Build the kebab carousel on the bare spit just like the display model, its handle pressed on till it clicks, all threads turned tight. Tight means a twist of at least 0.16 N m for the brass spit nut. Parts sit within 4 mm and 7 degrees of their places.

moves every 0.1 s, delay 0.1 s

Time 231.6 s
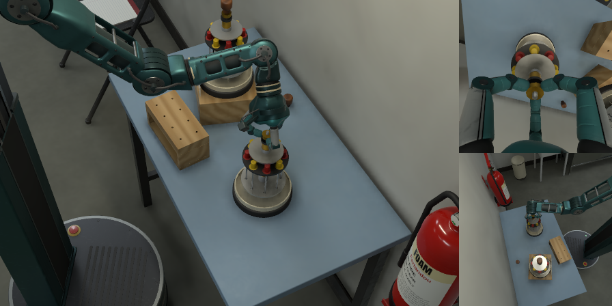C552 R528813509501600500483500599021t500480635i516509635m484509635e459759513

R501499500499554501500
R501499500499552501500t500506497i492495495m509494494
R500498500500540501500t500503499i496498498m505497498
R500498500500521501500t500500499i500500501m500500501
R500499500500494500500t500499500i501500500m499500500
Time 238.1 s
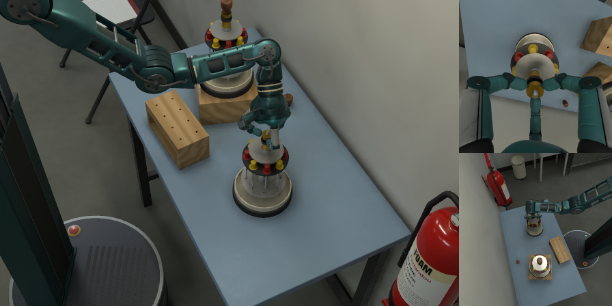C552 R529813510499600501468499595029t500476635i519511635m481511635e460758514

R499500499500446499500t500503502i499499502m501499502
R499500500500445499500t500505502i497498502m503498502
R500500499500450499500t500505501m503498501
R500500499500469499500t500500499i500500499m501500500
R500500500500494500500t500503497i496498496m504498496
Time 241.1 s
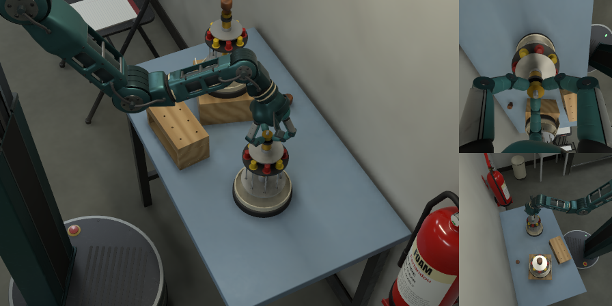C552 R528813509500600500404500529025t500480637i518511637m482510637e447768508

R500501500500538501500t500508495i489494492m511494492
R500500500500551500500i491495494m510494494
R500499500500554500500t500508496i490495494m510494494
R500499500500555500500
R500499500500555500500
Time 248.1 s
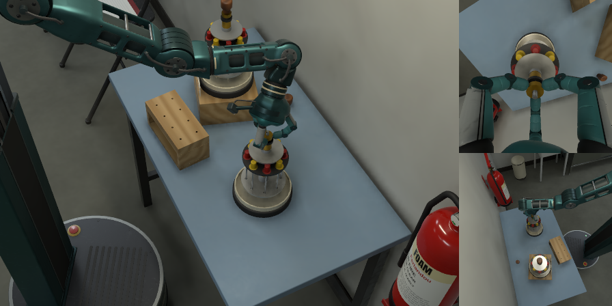C552 R529813509500600501536499593025t500478636i518510635m482510636e472745514

R500500499499445500500i502501500
R500501499499445499500
R499501500500445499500t500500501m498501501
R499500500500446500500i501501501m499500501
R499500499500445500500t500505501i497498501m503498501
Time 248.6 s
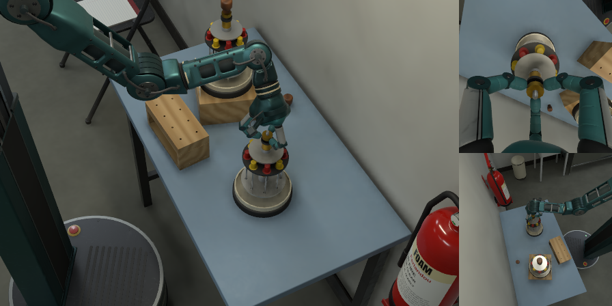C552 R528813510500600500442499581030t500476635i520512635m480512636e455762512

R500500499500445500500t500505501
R500500499500459499500m504498500
R500500499500481499500t500499500i500500501m501500500
R500501500500509500500t500502498i495497497m505497497
R500501500500535500500t500506495i491495493m509495493
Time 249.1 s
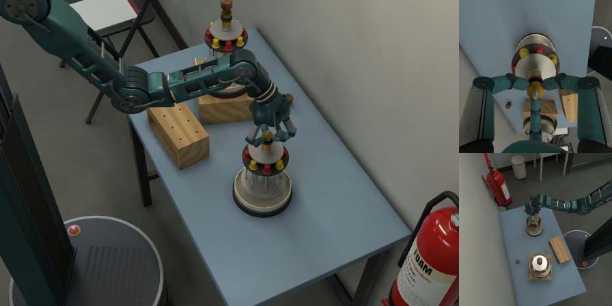C552 R528813509500600500404500529025t500479637i519511637m482510637e447768507

R500500500500550500500t500506496i492496494m508495494
R501500500500554500500m508495495
R501499500500554500500t500506497i493496496m509495495
R500499500500554500500t500507496i491495495m510494494
R500499500500554500500
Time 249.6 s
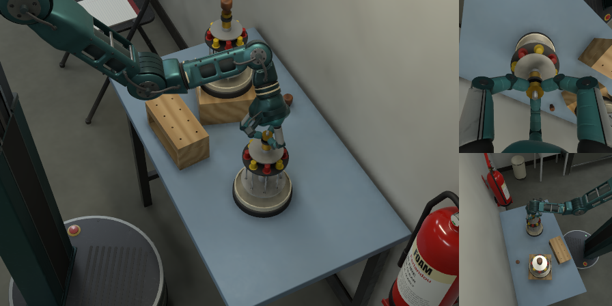C552 R528814509500600501462500593021t500480635i516509635m484509635e455762512

R500499500500555501500
R500499499500553501500i492495495
R500499499500550501500
R500499499500541500500t500504497i495497497m506496496
R499499499500524500500t500501500i499499500m501499500
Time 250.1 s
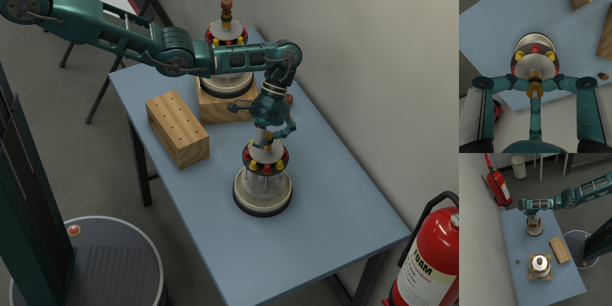C552 R529814509500600500553500585021t500480635i516509635m484509635e472744514

R499499499500509500500t500499500i501500500m499500500
Rt500498500m499501500
Rt500498499i501501499m499501499
Rt500497499i502501499m498501499
Rt500498500i502501499
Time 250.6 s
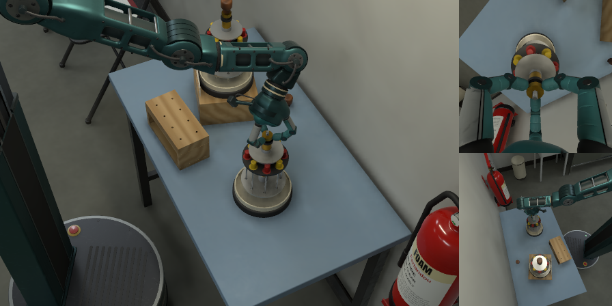C552 R528813509500600500564500577026t500478635i518510635m482511636e477738513

R501500500500492500500m499501499
R501500501500474500500
R500500501500457500500
R498501500500449500500
R499500500500446500500i501501501m499501501
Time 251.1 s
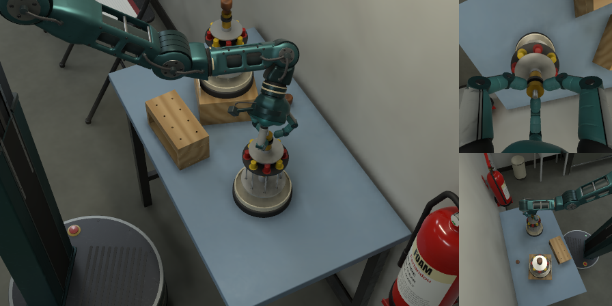C552 R529813509500600501526500596030t500476635i520511635m480511635e470747514

R499500500500445500500
R499500499500446499500t500499501
R499501499500446499500i501501501
R500500499499446499500t500503501i498499501m502499501
R500500500500445500500t500505501i497498501m504498501
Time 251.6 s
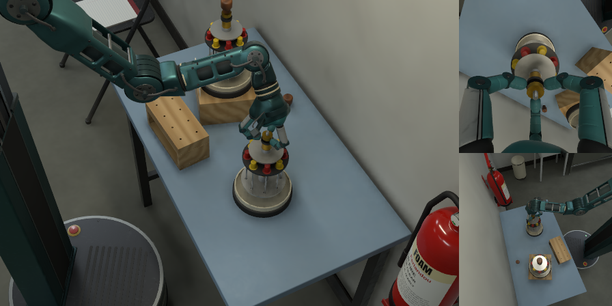C552 R528813509500600500434499575032t500475636i521512636m479512636e454763512

R499500500500450500500t500505500i496498500
R500500499500469499500t500502500i498499500m502499500
R500500500500494499500t500502497i496498497m504498497
R499501500500523500500t500505496i492496495m508495494
R499501500500544501500
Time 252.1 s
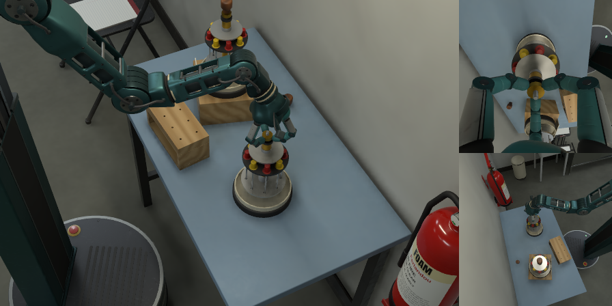C552 R528813509500600500406500533024t500479636i517510636m483510636e447768507

R500500501500553500500t500505497
R500499501500554500500t500506497i493496496m508495495
R500499500500554500500i492495495m509495494
R501499501500555500500t500507496m510494493
R501499501499555501500
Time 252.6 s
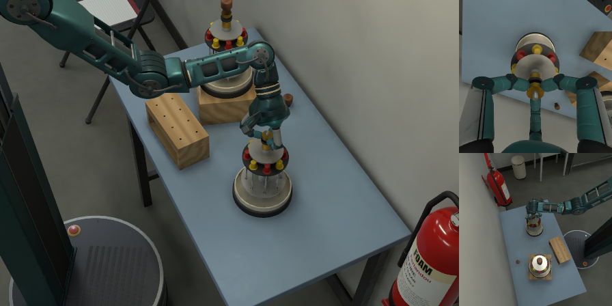C552 R528814509500600501472499596022t500481635i516509635m483510635e457761513

R501499500499554501500
R501499500500551501500
R501499500500547500500t500505497i493496496m508495495
R500499500500533500500t500502499i497498498m504498498
R500499499500517501500t500499500i500500501m500500501
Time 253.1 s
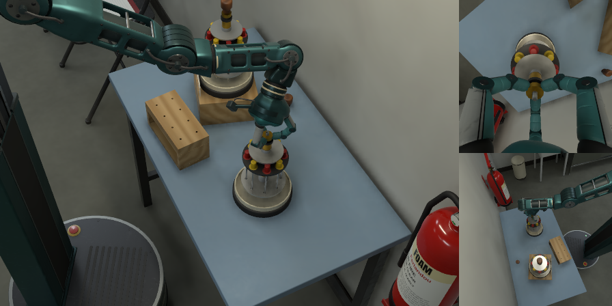C552 R528814509501600499557500582022t500480635i516509635m484509635e474743514

Rt500499500i501501500m499501500
Rt500499500i501501500m498501500
Rt500498499i502501499m498501499
Rt500497499i502501499m498501499
R500500500501499500500t500498500m498501500
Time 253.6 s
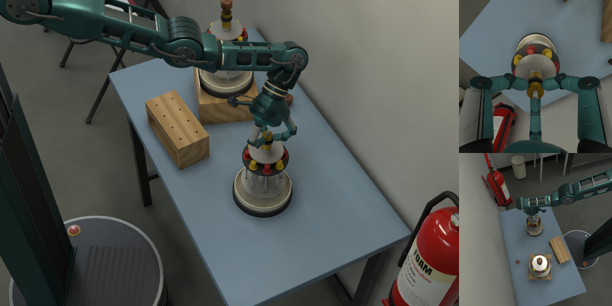C552 R528813509500600500564501577027t500478635i519511635m481511635e477737514

R500500500501485500500
R500500500500467500500i501501501
R499499501500456499500
R499499501500453499500i500500501
R499500500500452500500t500500501m500500501
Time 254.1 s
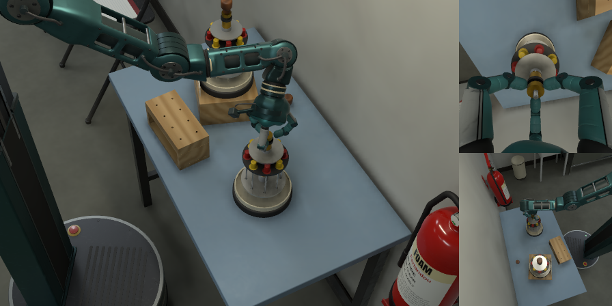C552 R529813509500600501522499598030t500476635i520512636m480512636e469748514

R500500500499452500500i500500501
R500500499499466500500
R500501499500485500500
R500500500
R500500500500500499500t500501500i499499500m501499500
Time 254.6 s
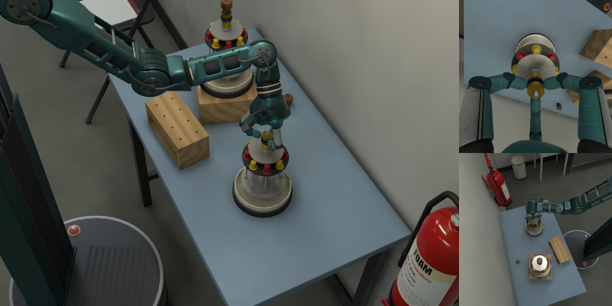C552 R528813509499600500465500594031t500476636i520512637m480512636e458760513

Rt500505500i496497500m504498500
hold
Rt500504500i496497500m504497500
Rt500500499i498499499m501499499
Rt500506495i490494493m510494493
R500501500500501501500t500511493i484491488m516491488
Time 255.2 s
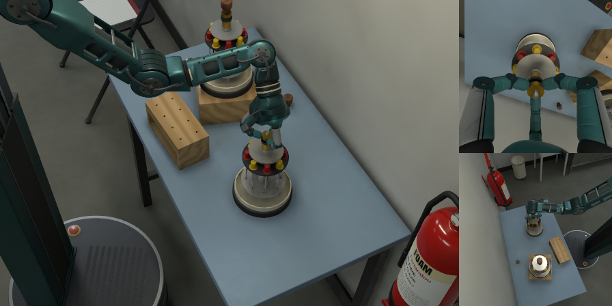C552 R528813509500600500465500594024t500480637i518510637m483510637e458760513

R500501501500516500500t500511493i484491488
R500500501500537500500
R501499501500550500500t500511494i484491488m516490488
R501499500500553500500t500513492i483490487m518489486
R500499498500539501500t500516489i482490485m519489484
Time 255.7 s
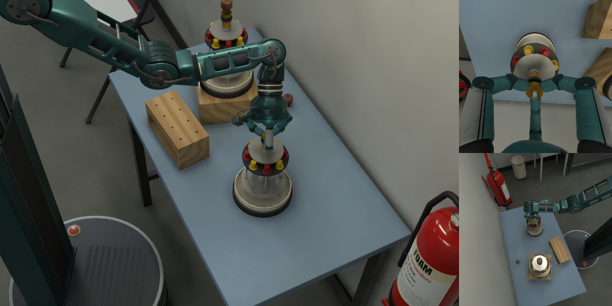C552 R528813510500600500508500600020t500480636i515509635m484509635e465753515

R499499498500519501500
hold
Ri481489485
hold
R498499500500511500500
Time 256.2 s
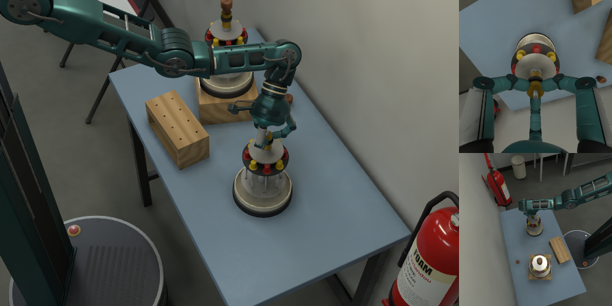C552 R529813509500600500542500591020t500481635i516509635m485509635e472745514

R498499500500524500500
R499499500500523500500
R499499501501512500500
hold
R501499500500501499500
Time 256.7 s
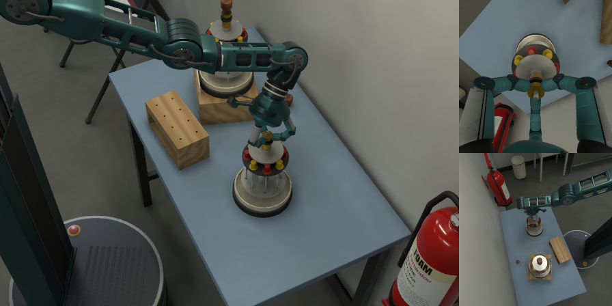C552 R528813509499600500563500577020t500482635i516509635m484509635e477738513

R501499500
hold
Rt500512492i483490487m519488486
Rt500505497i492495495m510494495
Rt500499500i499500500m501500500
Ri501500500m499500500
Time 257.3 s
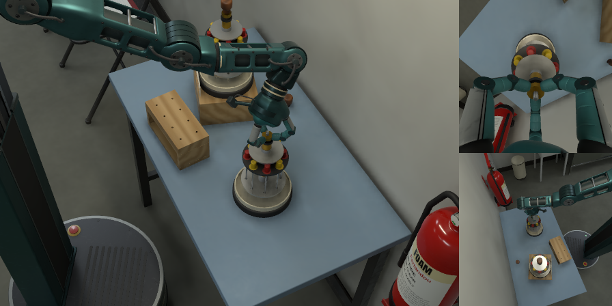C552 R528813509500600500564500577020t500482635i515509635m483510635e476739513

Rt500499499
Rt500499499i501501499m499501499
Rt500497499i502501499m497501499
Rt500494501i505503500m495503500
Rt500494501i506503500
Rt500496501i504502501m498501501
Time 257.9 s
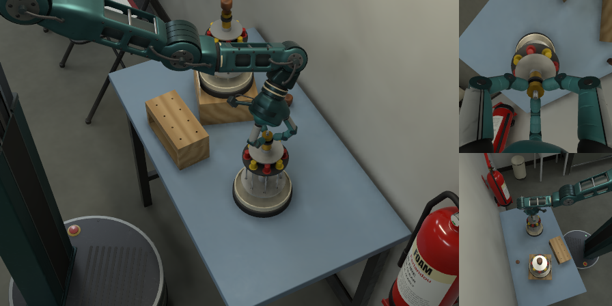C552 R528813509500600500564499577029t500477635i519511635m480512635e476739513

Rt500499501
Rm500500501
hold
hold
R503491500503500501500
R507483500506499501500t500497500i502501500m497501500
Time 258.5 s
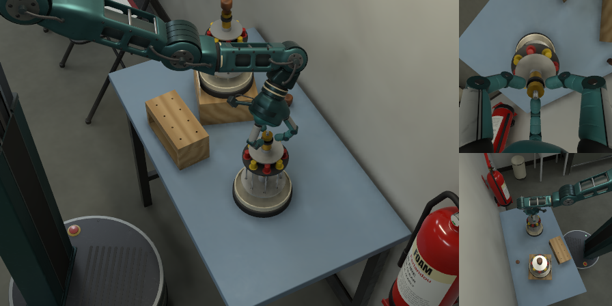C552 R528813509500600501564499577037t500473637i523513636m477513637e476739513

R510481500505493501500t500496500i503502500m497502500
R510486501503486501500m497502500
R511491505501477501500
R512495508500471500500
R509496511499468499500
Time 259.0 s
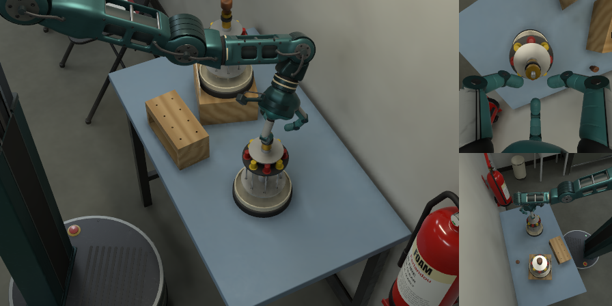C552 R534806511497600507543495590044t500470637i526515636m474515637e479734513

R504494514499468497500
R494494517499469496500
R486493519499469496500
R477495520499469496500
R470498521499468495500
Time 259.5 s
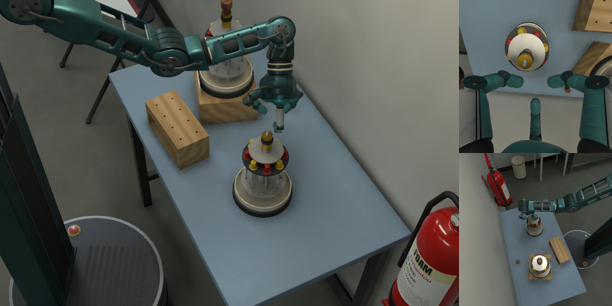C552 R532802519499600504487496599044t500470637i526515636m474515637e468748518

R461506517499468495500
R456514512499468497500
R455520505499470498500
R459522499500474499500
R467520497501481500500
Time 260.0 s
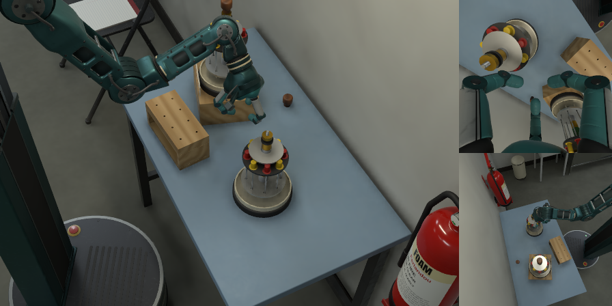C552 R512808525504600502436501577044t500470637i526515636m474515637e442770517

R477516497502487500500
R488509498501493500500
hold
R500500500500499501500
hold
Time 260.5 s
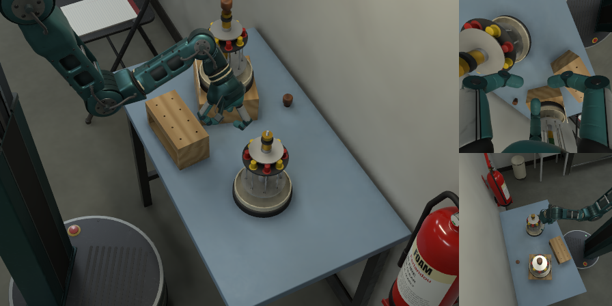C552 R503813524504600504424500565044t500470637i526515636m474515637e429776512

hold
R500500500
B506500505
B516500514
B530501525
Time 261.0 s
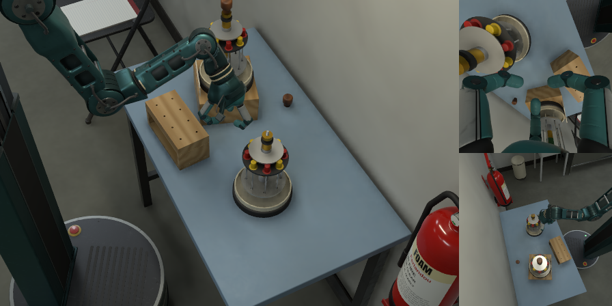C552 R504813525503600504423500564044t500470637i526515636m474515637e430776512

R504503501 B541501535
R506503502 B552502543
B559503550
R501500501500500500500 B564503555
R499500501 B566503555
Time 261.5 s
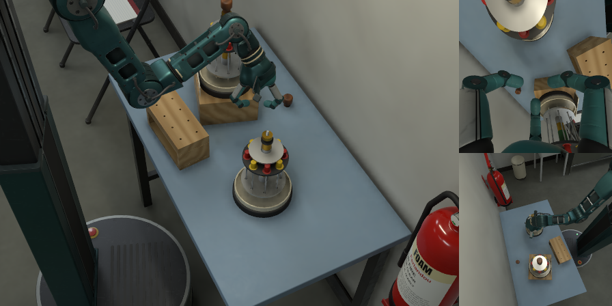C552 R525813544502600505414499552044t500470637i526515636m474515637e451775519

B566503555
B563503554
B557503548
B548502540
B538502531
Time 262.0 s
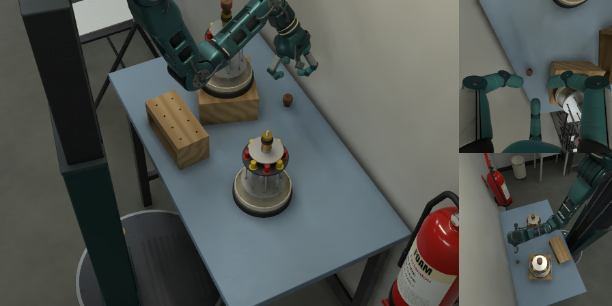C552 R548813572501600505406499534044t500470637i526515636m474515637e479776533

B526501521
R497498498 B513501510
hold
hold
hold
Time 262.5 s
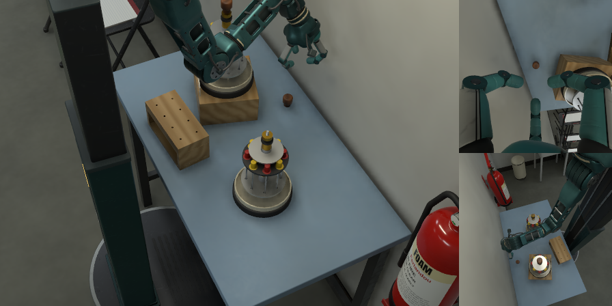C552 R553813581501600505404500530044t500470637i526515636m474515637e489776540

hold
hold
hold
hold
hold
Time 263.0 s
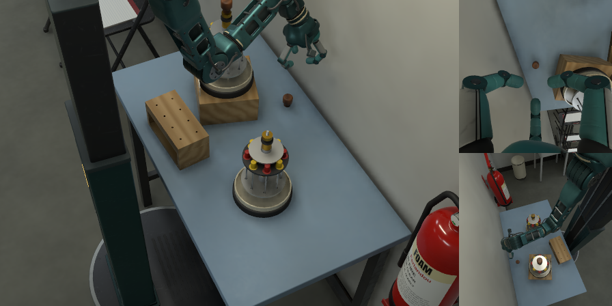C552 R553813581501600505404500530044t500470637i526515636m474515637e489776540

R498507503500496498500 B500500500
R497516507500490496500
R495528512500485496500
R495536516500480497500
R496544517500476499500
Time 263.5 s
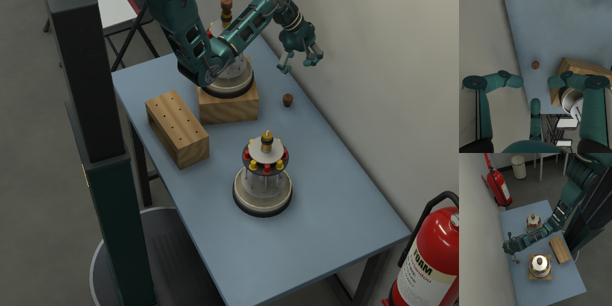C552 R551822584505600506401504514044t500470637i526515636m474515637e486777538

R497550517500473501500
R498550515498472501500
R500546513496472500500
R501541511496476500500
R502536508497480501500
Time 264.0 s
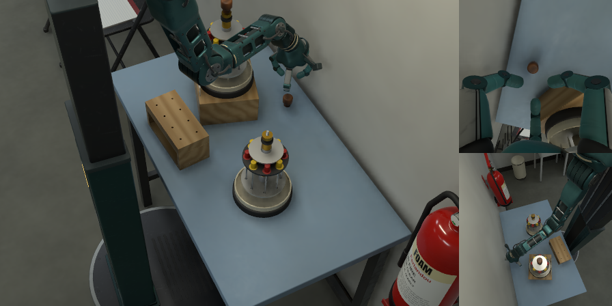C552 R550846592501600502406502466044t500470637i526515636m474515637e486776539

R501528504499487501500
R501520502500494500500
R500511501
hold
hold
